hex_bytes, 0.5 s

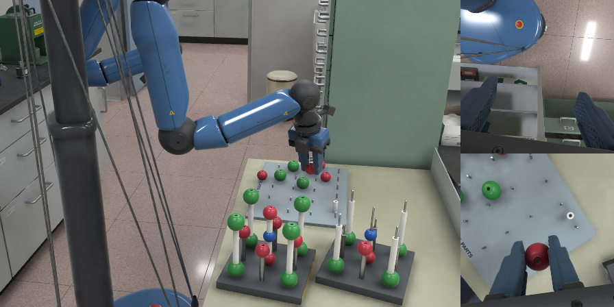R 216 616 1302, 17 96 24, 81 0 -58, 29. L -186 613 1666, 0 100 0, 27 0 96, 94. Base. Camera 761, 0 41 91, 100 0 0

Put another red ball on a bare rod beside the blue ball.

4DAC1E55E76C8099BFBEF800800800800800800000800800800
